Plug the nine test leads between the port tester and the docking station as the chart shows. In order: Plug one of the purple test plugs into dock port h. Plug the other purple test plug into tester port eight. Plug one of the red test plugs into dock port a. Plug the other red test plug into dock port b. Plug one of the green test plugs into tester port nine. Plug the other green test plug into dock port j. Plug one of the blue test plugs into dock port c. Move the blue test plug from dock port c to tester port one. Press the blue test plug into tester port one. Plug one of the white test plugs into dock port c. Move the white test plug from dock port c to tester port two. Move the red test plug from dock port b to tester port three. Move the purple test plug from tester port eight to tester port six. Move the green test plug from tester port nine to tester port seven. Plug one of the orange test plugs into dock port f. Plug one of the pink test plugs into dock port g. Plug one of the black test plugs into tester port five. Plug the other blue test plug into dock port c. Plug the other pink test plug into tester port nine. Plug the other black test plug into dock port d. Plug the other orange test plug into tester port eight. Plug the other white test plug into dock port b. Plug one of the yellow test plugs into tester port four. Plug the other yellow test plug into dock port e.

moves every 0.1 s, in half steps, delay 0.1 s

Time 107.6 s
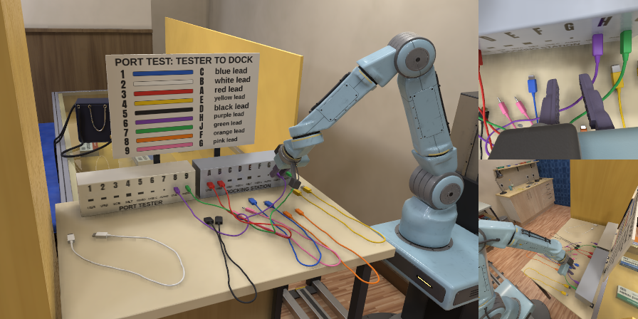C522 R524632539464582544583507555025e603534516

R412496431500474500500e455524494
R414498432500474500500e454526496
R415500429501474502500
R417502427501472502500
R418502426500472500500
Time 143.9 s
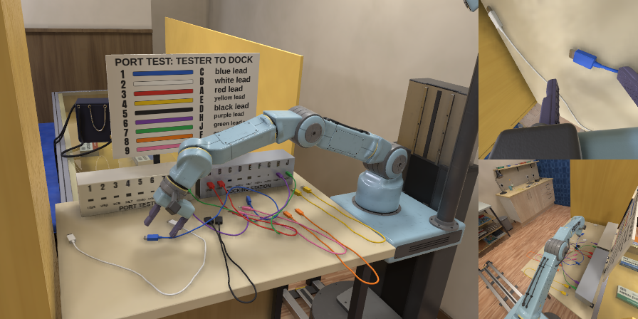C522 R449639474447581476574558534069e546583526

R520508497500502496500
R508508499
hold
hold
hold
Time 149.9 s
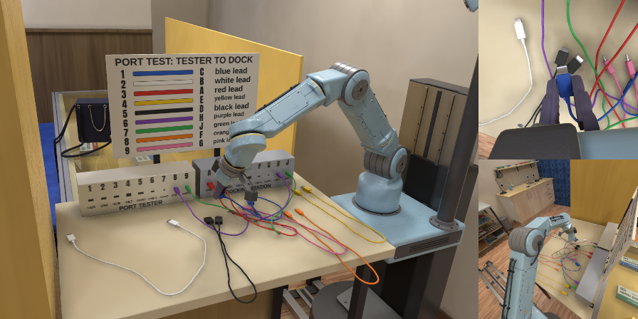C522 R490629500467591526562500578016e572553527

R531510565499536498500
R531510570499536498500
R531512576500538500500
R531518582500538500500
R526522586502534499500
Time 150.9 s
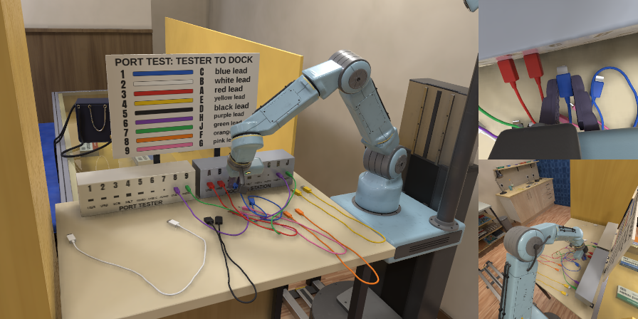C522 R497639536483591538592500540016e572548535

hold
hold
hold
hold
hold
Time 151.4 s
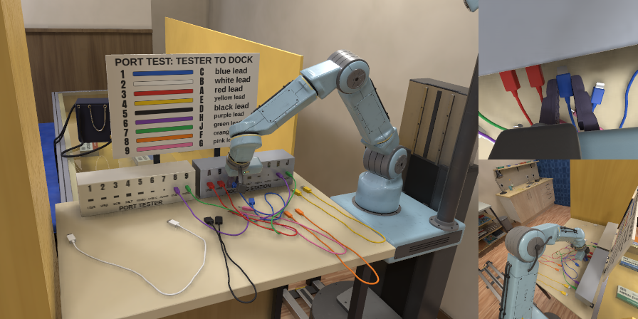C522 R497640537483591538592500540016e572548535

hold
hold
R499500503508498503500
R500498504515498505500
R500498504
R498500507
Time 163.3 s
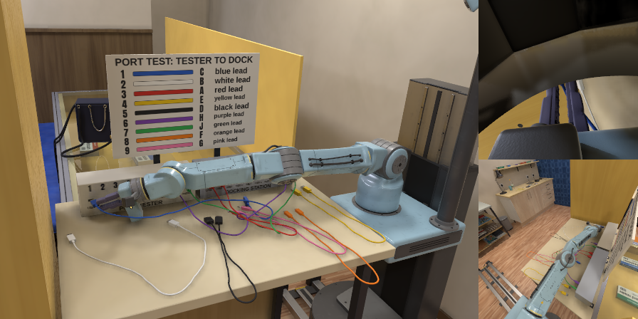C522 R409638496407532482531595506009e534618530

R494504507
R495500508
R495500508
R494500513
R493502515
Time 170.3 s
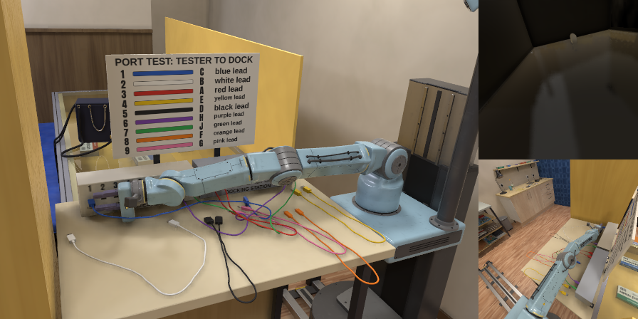C522 R406633496404507474507600502026e533617532

R495498508
R495500510
R494498513
R495500515
R495500515
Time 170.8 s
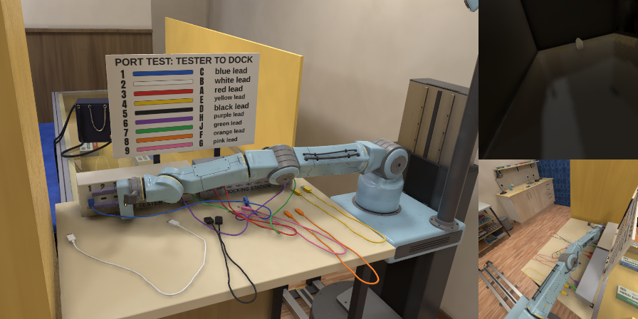C522 R406632496404507472507600501026e532617534

R496500512
R501504504503504501500
R507504495503506501500
R515506490502510499500
R522502491500516500500
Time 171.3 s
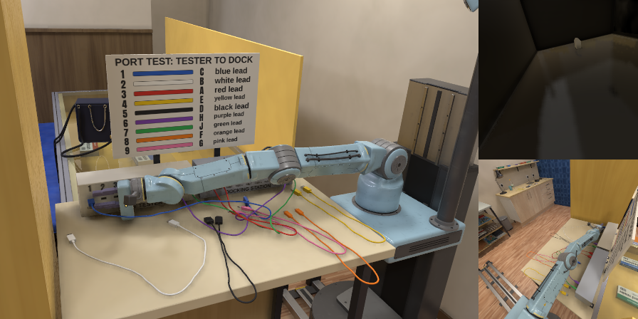C522 R407633496403507476507600502026e534616529

R525500497500518500500
R520498503500516500500
R512496504
R506498500499504503500
hold
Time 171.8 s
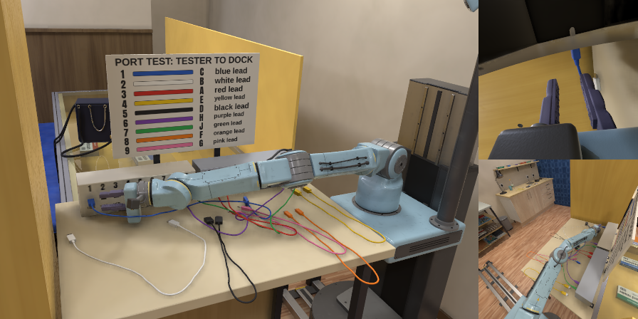C522 R411632496401507487507600501026e541615518

R501502497500500500500
hold
hold
hold
R511498502506498493500
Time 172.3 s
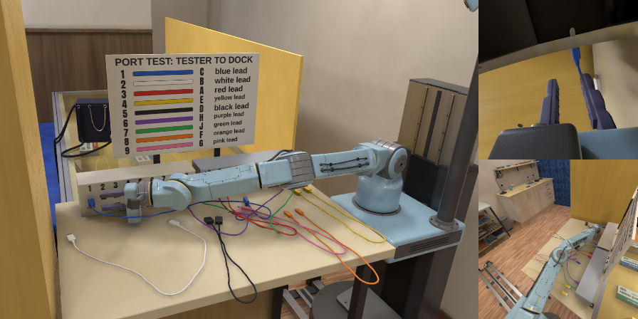C522 R411632496401507487507600501026e541615518

R526496501510496488500
R535492497511494485500
R536500495514492480500
R540500498518488474500
R544498496521486471500
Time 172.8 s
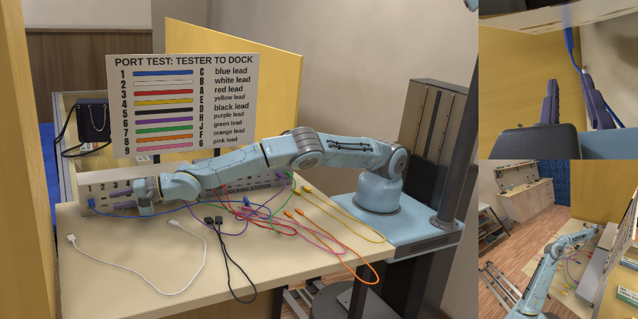C522 R420632495405525482522596515026e545593520

R541498495521488471500
R539500496521488471500
R539500496521488471500
R538500498523488470500
R535504497523488470500
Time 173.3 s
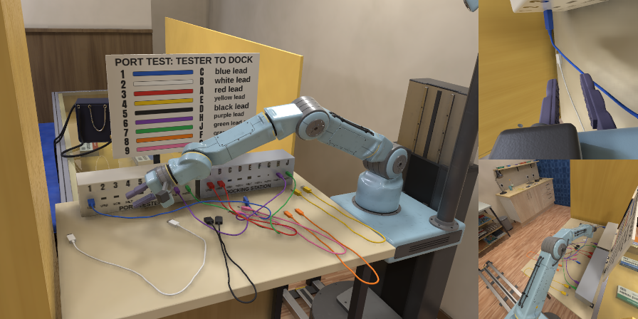C522 R432632493418553479543582537026e547578528

R535502497521486471500
R535504497521488471500
R535504497521488471500
R537506497521488471500
R536506499521488471500
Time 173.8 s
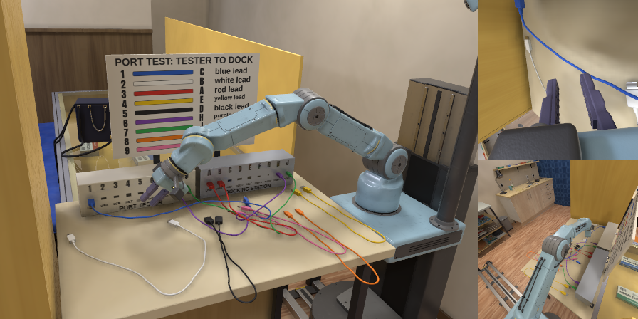C522 R442632492438576483556559558026e547575532

R539506496521488471500
R539508496521488471500
R543508494523486470500
R545508496523488470500
R548508497523488470500
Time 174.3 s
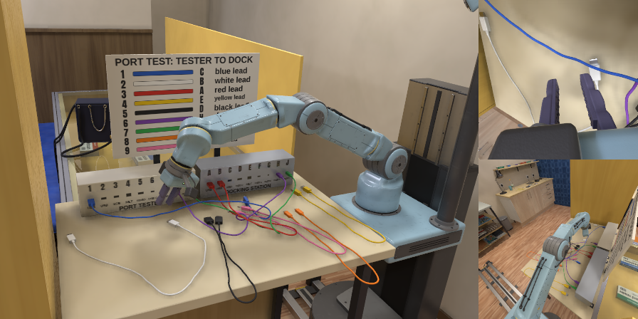C522 R454634491462592495560529575026e546578530

R550508496520488473500
R552508495519490476500
R541506495514492482500
hold
R503504501501500497500
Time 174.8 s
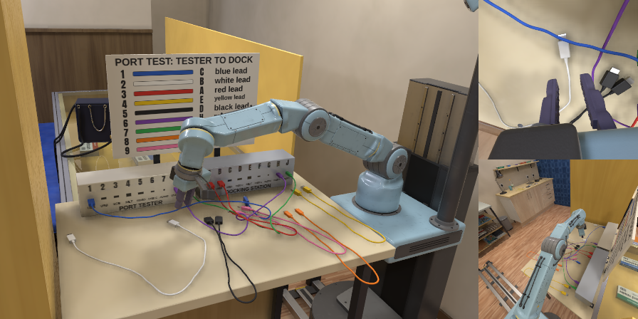C522 R464635490479598506557507582026e547581526

hold
hold
R500500500
R498504501502500499500
R482522505510502503500
R469546509517504504500
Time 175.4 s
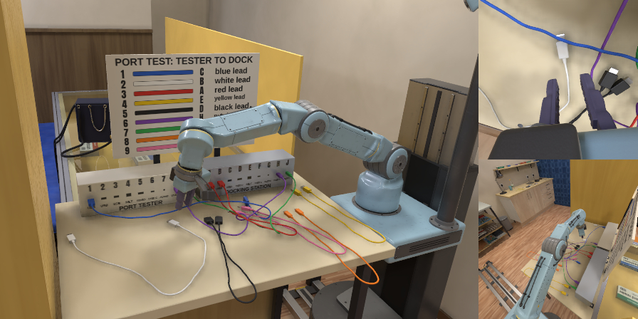C522 R463637491479597509557505582026e546585525

R470560511515504505500
R477558513510502505500
R488544507505502502500
R494534502
R498518501
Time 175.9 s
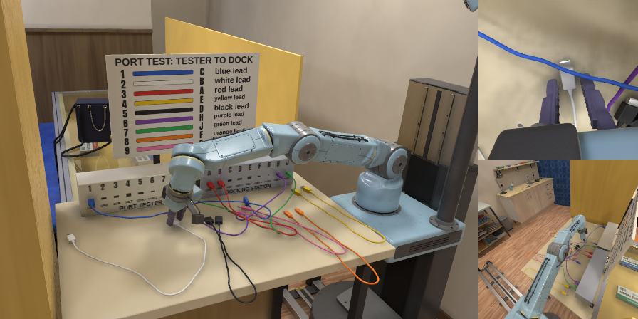C522 R458650493477596518559500581026e542597523

hold
hold
R500500500500500500474
hold
hold
hold
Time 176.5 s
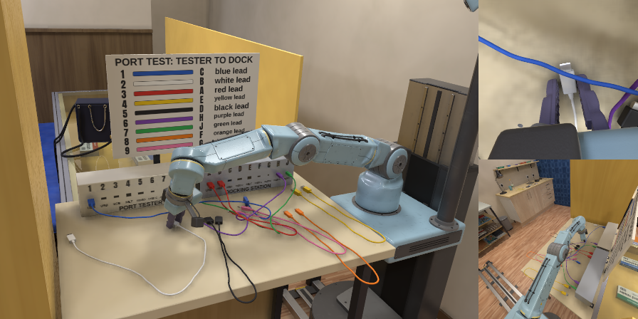C522 R458651493476596518559500581017e542597523

R502498499
R515480490
R528456479
R532424477
R530410482500502500500
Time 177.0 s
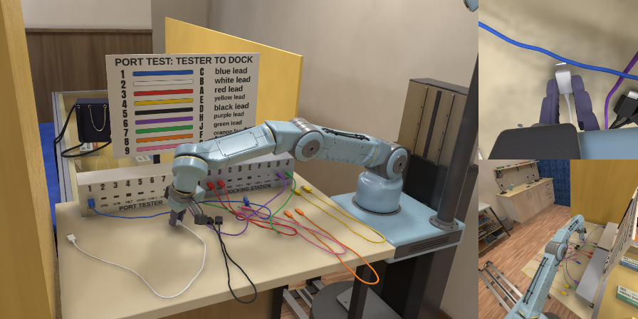C522 R462644490476596518559500581016e546590521

R538430492500504500500
R549460501
R559484510499502498500e551412511
R568492515499504498500e552414514
R572498515e556422513
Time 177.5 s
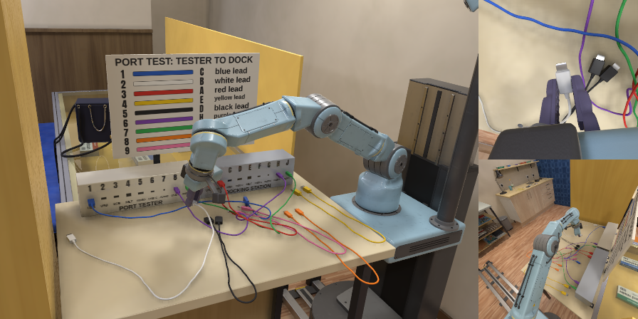C522 R474631491477596518561500579016e558569523

R586498517500504500500e565420514
R598498521500506500500
R609496523502506499500
R609498523501506497500
R607500523501506497500
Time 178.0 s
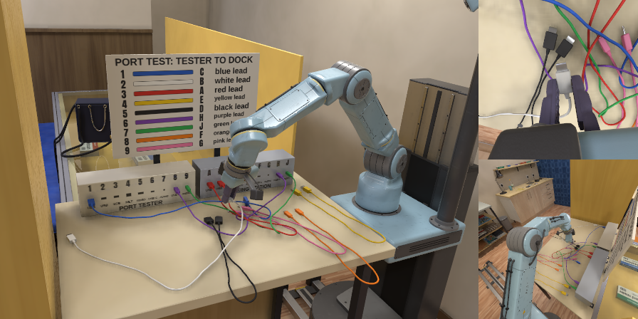C522 R500631496477595519564500577016e578548527

R608498525499506498500
R607498523500506500500
R607498523502508499500
R607498522501508497500
R607500522499506498500
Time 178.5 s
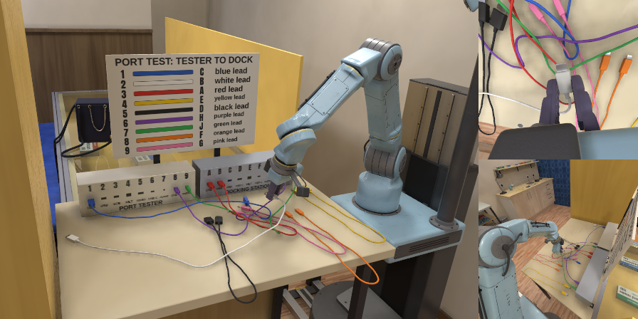C522 R530630503478595520569500572016e597535536

R610498525500506500500
R609498523502508499500
R607498522501508497500
R609498523499508498500
R609498523499508498500
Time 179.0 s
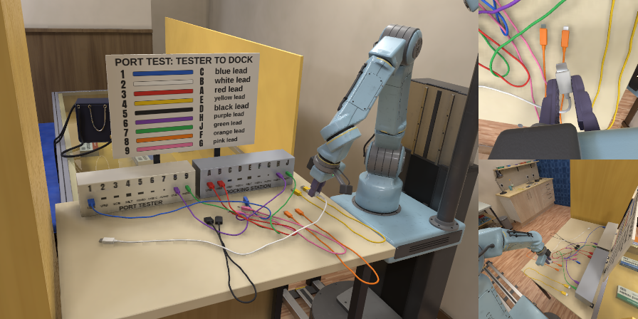C522 R560630510480596522574500568016e612528548

R607498522501508497500
R607498522502508499500
R611498522500506500500
R610498520499506498500
R608498521499508498500
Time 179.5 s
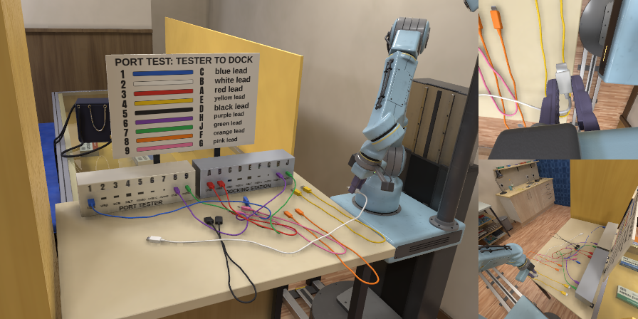C522 R589629517481596523578500563016e621524562

R600498522501508497500
R583498522501506497500
R525500516499506498500
R452502508500506500500
R405504504502506499500
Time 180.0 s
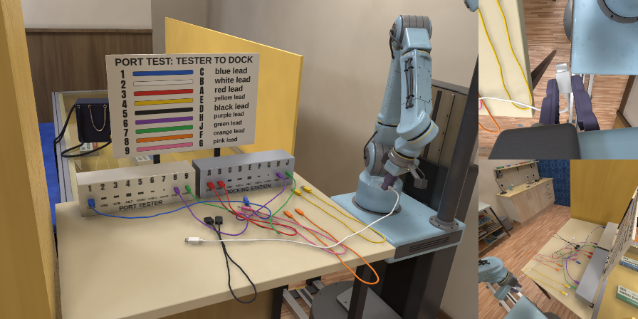C522 R606629523483596524582500558016e624523569

R390504503500508500500
R386504503500508500500
R384504503501506502500
R386504505501506502500
R384502505501506502500
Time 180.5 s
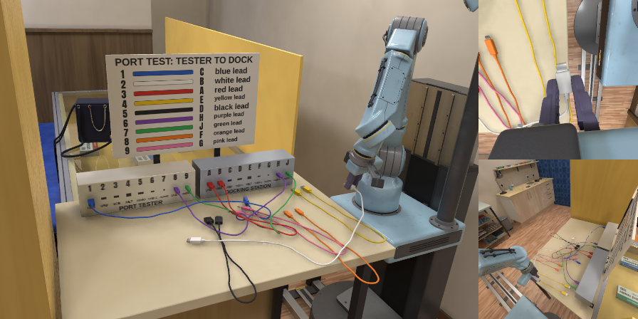C522 R577630523485596525585499552016e616525558

R386502503501506502500
R386504503501506502500
R386504505501506502500
R386504505498506501500
R384504503498506501500
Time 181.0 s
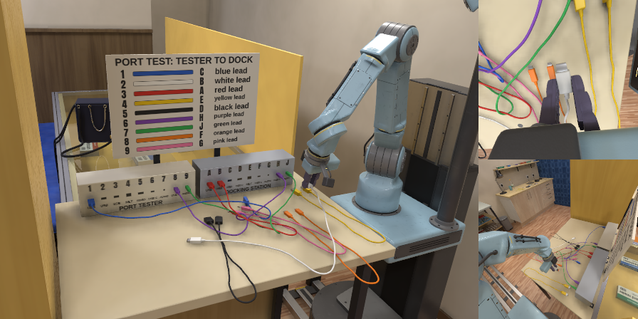C522 R546631524487596527588499547016e602530546

R386504505501504502500
R388502504501504502500
R390502503500504500500
R420504503
R467504502
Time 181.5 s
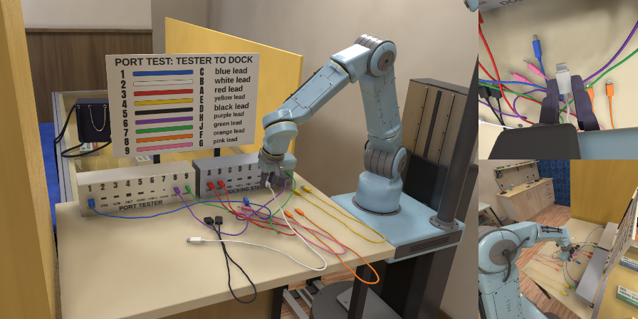C522 R516632525489596527591499542016e585539537

R496498500499500503500
hold
hold
R459506509500502500500
R420516522500504500500
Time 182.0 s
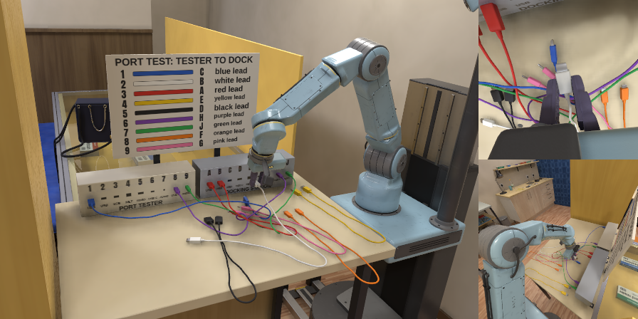C522 R513632525488596526591500542016e582541537

R422530538
R454532547501502502500
R470526546
R481518535
R494504519
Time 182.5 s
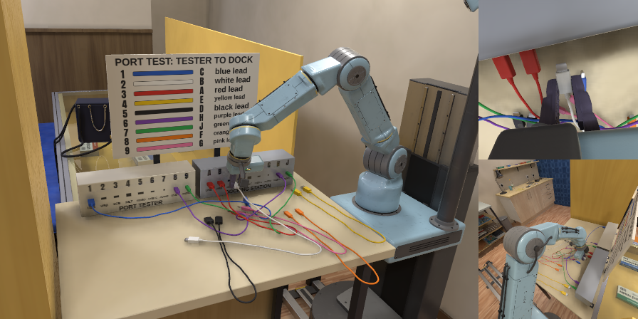C522 R498640535488596527592500540016e571547538

R498500507
hold
hold
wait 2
R499500503
R497498508
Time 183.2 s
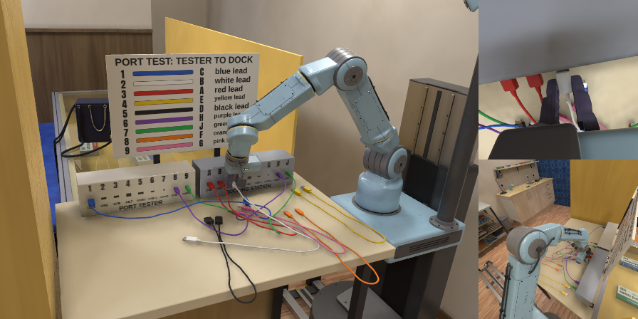C522 R497640537488596527592500540016e571547538

R495498510
R495500510
R496500512
R495500515
R492500518
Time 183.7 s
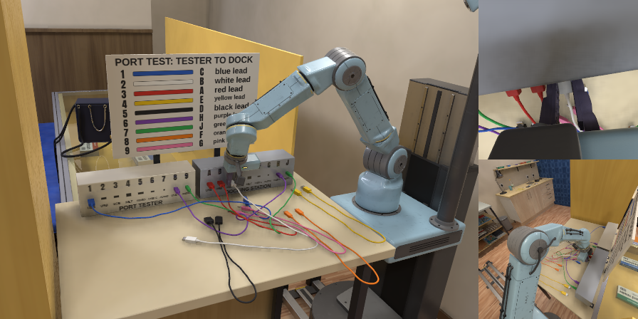C522 R496639539488596527592500540016e570547540

R491500521
hold
hold
R498500505
R501500497
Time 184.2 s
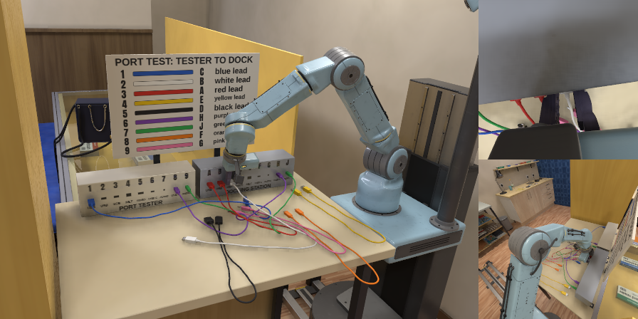C522 R496639541489596526592500540016e570547540

hold
R501500497
hold
hold
R502500499500500500515
R501500497499500498505
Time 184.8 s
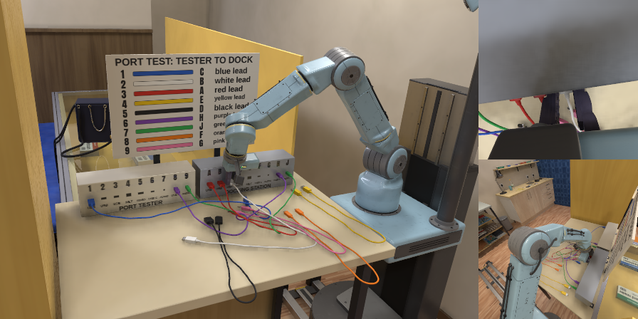C522 R496639541488595527592500540017e570547540

hold
R500500500500500500500
hold
R497498499
R499492496498500505500
R502486495493500515500
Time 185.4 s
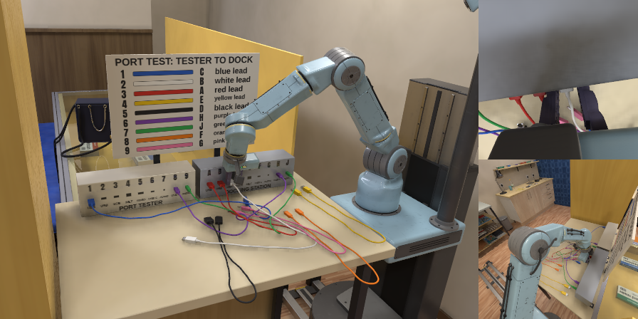C522 R496639540488596527592500540021e571546540

R506482493488498524500
R509484495485498529500
R509488495484498532500
R509490495484498532500
R509492495484498532500
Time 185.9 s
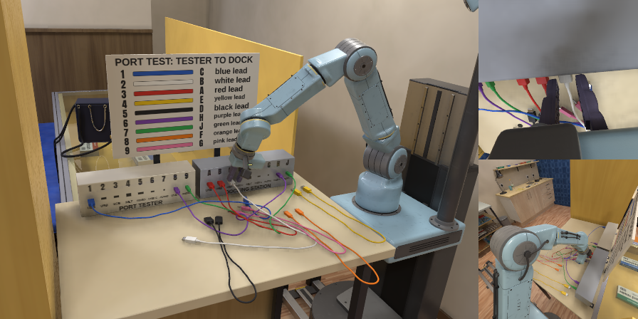C522 R497635539464592515588528540021e581539543

R509494496484500532500
R509496495484498532500
R508496493484498532500
R508498493482498532500
R506502493482498532500
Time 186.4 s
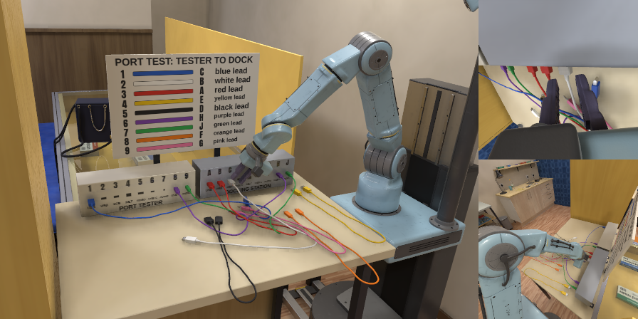C522 R500634537438579501574558534021e590536540

R504504494484498532500
R504504494484498532500
R500506496484498532500
R496508495485498534500
R492508495487498528500e474530465
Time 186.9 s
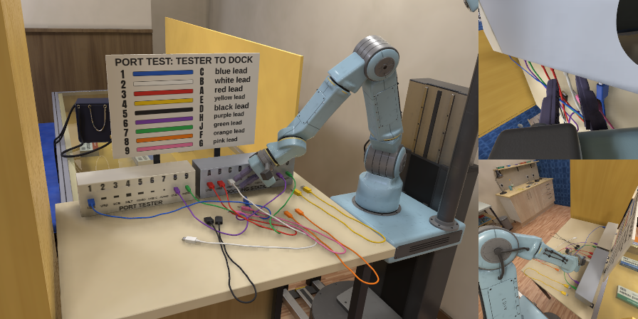C522 R500635536418556489553582524021e588540532

R486510497491498521500
R486508497495500510500
hold
R499500498
hold
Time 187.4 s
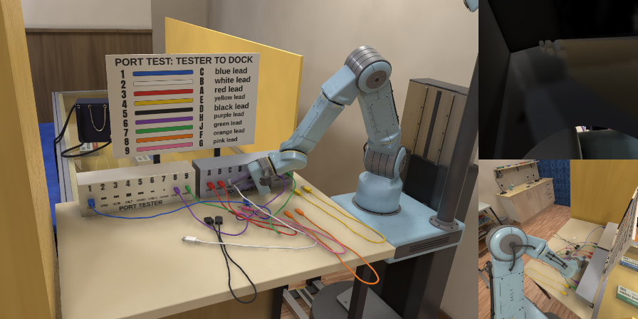C522 R498637535412545485542589519021e584545528

hold
R503504501499498503495
R503508503
R502510506
R500508506
hold
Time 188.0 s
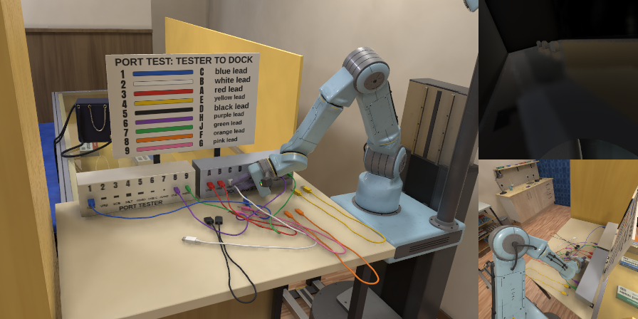C522 R498639536411544484541589519016e582546528

hold
hold
R500500500500500500484
hold
hold
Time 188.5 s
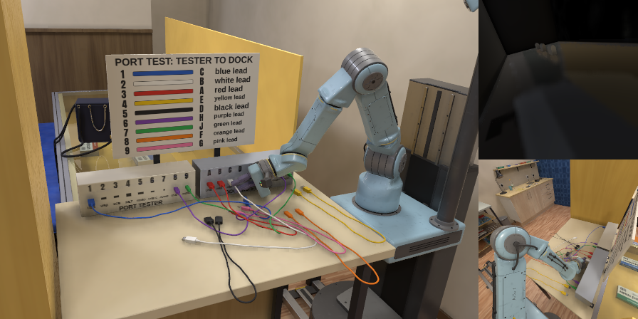C522 R498639536411544484541589519007e582546528

hold
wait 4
R501500497
R502500495
R505500490
R508500486
